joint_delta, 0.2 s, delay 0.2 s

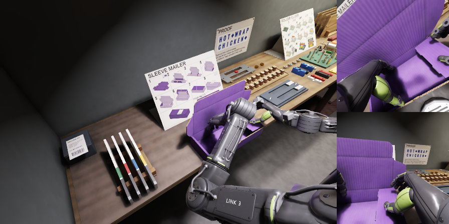R joints -2 44 -40 127 -31 -53 108, 433 -155 899, 56 42 -71, 81 -44 39, 48, tips 17 16 125, 21 79 125, 4 79 125, -13 78 122, -27 80 109. L joints 37 15 -55 110 19 -99 59, 427 11 888, -17 -6 -98, -99 3 17, 92, tips 15 5 125, 21 -99 126, 4 -106 125, -13 -98 122, -28 -99 105. Torso joints 467. Base. Camera 117 441 1495, 64 -34 -69, -52 -85 -7

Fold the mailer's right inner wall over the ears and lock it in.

R492498500501491501503498t498499500i500498500m500498500r500499500l500500500 L423494505568505672477497t500501500i500500500m499506500r500498500l500500500 B500500500
